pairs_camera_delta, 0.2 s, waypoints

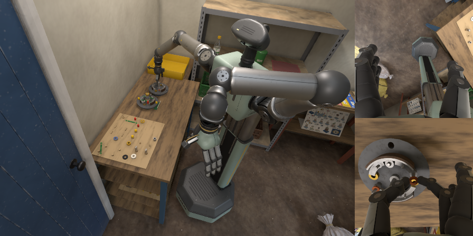R -179 -351 1842, -7 70 71, 15 -70 70, 12, tips 0 -16 144, 23 81 144, 0 14 146, -23 78 145. L 84 133 717, -8 71 70, -51 -63 59, 126, tips 0 76 145, 23 -74 147, 0 -74 147, -23 -74 147. Base. Camera 1135, 8 -71 -70

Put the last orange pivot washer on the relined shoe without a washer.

R: position x=+0 y=+3 z=+3 grip=-12 thumb thumb_x=+0 thumb_y=+5 thumb_z=-1 index index_x=+0 index_y=+0 index_z=+0 middle middle_x=+0 middle_y=-7 middle_z=-2 ring ring_x=+0 ring_y=+0 ring_z=+0 | L: position x=+0 y=+0 z=+0 rotation rx=+0.0 ry=-0.1 rz=+0.1 | base forward=+0 left=+0 turn_left=+0.0
